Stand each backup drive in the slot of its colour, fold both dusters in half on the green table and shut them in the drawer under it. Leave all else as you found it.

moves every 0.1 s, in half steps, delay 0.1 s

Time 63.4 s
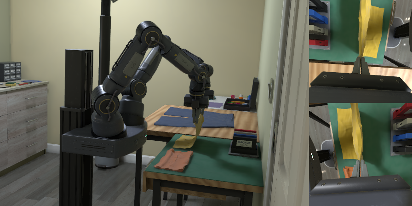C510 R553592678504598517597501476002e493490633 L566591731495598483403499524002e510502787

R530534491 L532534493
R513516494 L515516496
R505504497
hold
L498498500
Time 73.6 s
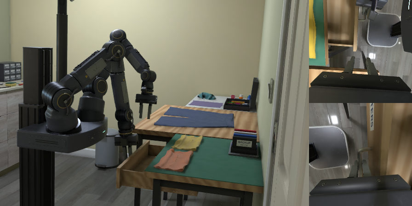C510 R471646695511599497597488477011e450511692 L489602748495598483403500526034e445496798

R422502520505502519500
R443502513504502513500
R464502508505500509500
R479502505503500507500
hold
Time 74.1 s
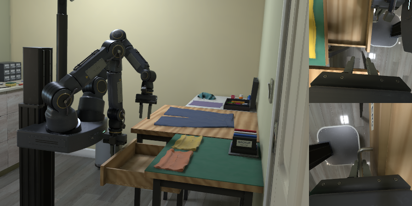C510 R454646699499600500597501477011e450510690 L489602748495598483403500526034e445496798

hold
hold
R498498500500500500500
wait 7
R498500500500500500512
hold
hold
hold
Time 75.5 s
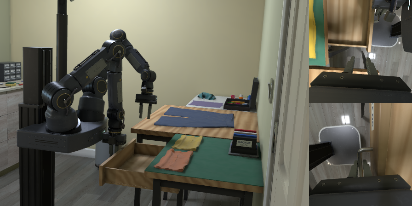C510 R453646699498600500597502477021e451510690 L489602748495598483403500526034e445496798

R498496498 L500498498500500500510
R496486499 L509500495
R496472499502502502500 L524502492
R496446499 L547502487
R498422498 L570504483502500502500
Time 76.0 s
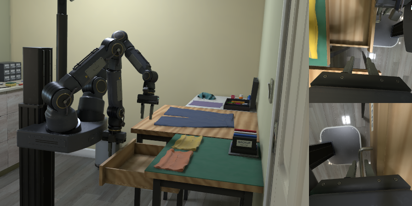C510 R453642700497600501597503476023e450507688 L493603747495598483403500526044e447498799

R498404500 L586506480
R504398499500500500520 L597508478
R528408492502500500500 L599506476502500500500
R557430487 L599506476502500502500
R584458481504500501500 L602506474e577560476
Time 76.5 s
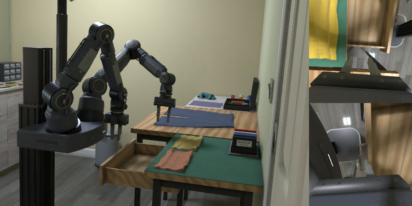C510 R457619699497600502597503476023e439491669 L517605742493598484403497526044e467510798

R599480480506500499500 L599508476e572560471
R607488479506502499500 L599508476500500500500e569560461
R603490479504502499500 L597506476502500502500
R605490479506502499500 L601506476
R605490479 L597508478502500500500
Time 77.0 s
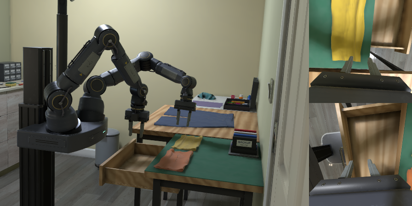C510 R483614694497600506597505475043e446495656 L543607736490598484404494526044e485526789

R607492479506500499500 L582520481
R605490479507500497500 L561528484
R605490479507502497500 L534530491
R603488480506502499500 L513524496
R603490480506502499500 L500512500500500500500
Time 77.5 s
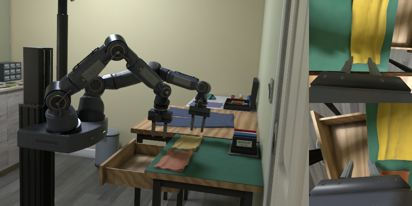C510 R512611689497599512597506475043e457505649 L560613732490598485404494526044e497539775

R605490479 L498502500
R607490479505500497500
R603492478507500497500
R590504480507502497500
R571516485504502499500
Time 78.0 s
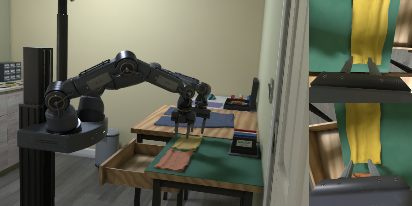C510 R539610683498599517596507475043e469522649 L560615732489598485404494526044e497540775

R542522493
R515522496
R500512498
R498504498
hold
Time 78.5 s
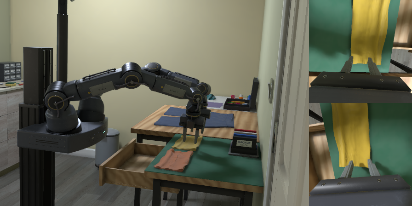C510 R547614682498598518596507474043e475534651 L560615732489598485404494526044e497540775

hold
B501500500
B507500500
B515500500
B517500500
hold
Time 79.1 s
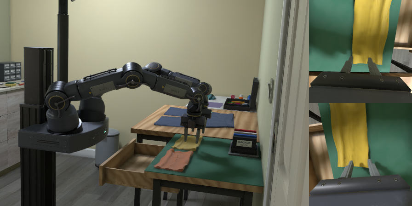C510 R549614681499598518596506474043e477535651 L562614732490598485404494526044e500540774

hold
R490492500500500498500
hold
R500502498
hold
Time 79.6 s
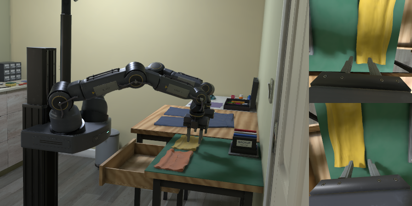C510 R551614681499598518596506474043e479534650 L565614731489598485404494526044e502540774

hold
R496500497 L496498499
R495508491 L498506502
R497516483500498500500 L499518506500498500500
R497524483 L499526506
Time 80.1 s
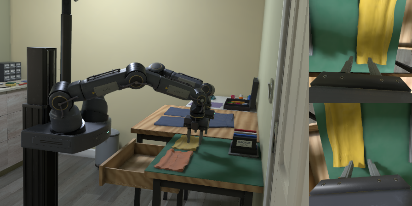C510 R552616680499598518596506474043e480534650 L565616731489598485404494526044e502540774

R496530487 L499530504500498498500
R495530491 L498526502500498498500
R497522495 L498522502
R498510500 L498512500
hold
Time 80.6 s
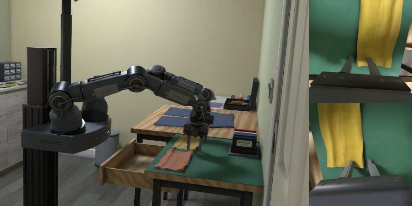C510 R551622678498598518597506475043e481538648 L565622732490598485403494524044e503543774

hold
R498502500500498500495 L498504498500500500495
hold
R498502500500500500495 L496504499500500500495
R496502499502500500497
R496502499500500500495 L494502499502500502495
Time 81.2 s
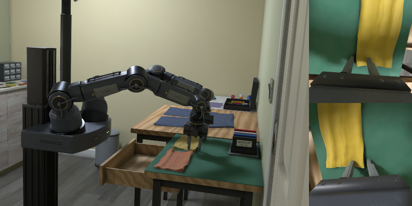C510 R552622678499598518597506475038e481538648 L566622732491598484403495524039e503543774

R492502501500500500495 L492502501
R489502502500500500495 L490502500500502502495
R488502502500500500495 L486502502
R485502504500500500495 L486502502500500500495
R485502504500500500495 L484502501
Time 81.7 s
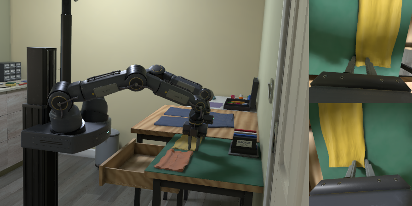C510 R550622678499598518597506475025e480536648 L565622732490598485403494525030e502543775

R483502503502500500495 L483504503500500500495
R481502503502500500495 L481504503
R481502503500500502495 L481504503500500502495
R485502504500500502495 L483504503
R491504503500500500496 L489504502502500502495
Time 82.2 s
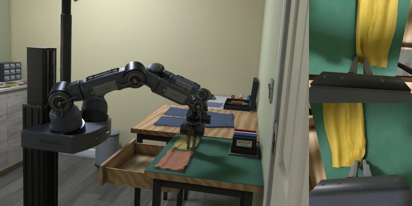C510 R547622678499598518597506475013e479533646 L561622733491598484403495525015e501541778

R494502501500500500497
L496504501500500500497
R496504499500500500497 L496504501500500500500
L494504501500500500497
hold
